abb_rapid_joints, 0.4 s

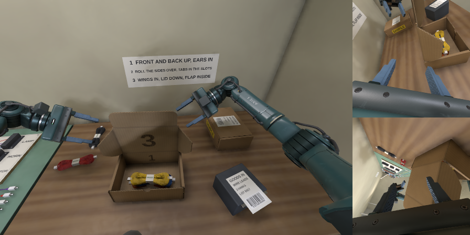R joints 58 38 -43 65 -67 84 -113, 563 -173 186, -1 86 -51, -77 -33 -54, 66. L joints 74 44 -76 66 -42 71 58, 566 164 187, 0 -87 -50, -76 32 -56, 67. Torso joints 394. Base. Camera 113 -23 536, 77 -20 -60, -25 -97 0
T_ROB_R: MoveAbsJ [57.9,37.5,-42.8,65.3,-66.6,84.4,-113.1], vmax, fine, tool0;
T_ROB_R: g_MoveTo 66.5;
T_ROB_L: MoveAbsJ [73.9,44.2,-76.2,65.8,-42.3,70.9,58.0], vmax, fine, tool0;
T_ROB_L: g_MoveTo 67.1;
Set_torso [393.5];
Set_base [0.0,0.0,0.0];

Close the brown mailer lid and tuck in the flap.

T_ROB_R: MoveAbsJ [57.8,37.6,-42.7,65.6,-66.7,84.2,-113.3], vmax, fine, tool0;
T_ROB_L: MoveAbsJ [73.9,44.2,-76.2,65.7,-42.3,70.9,58.0], vmax, fine, tool0;
Set_base [-16.8,55.0,-6.9];
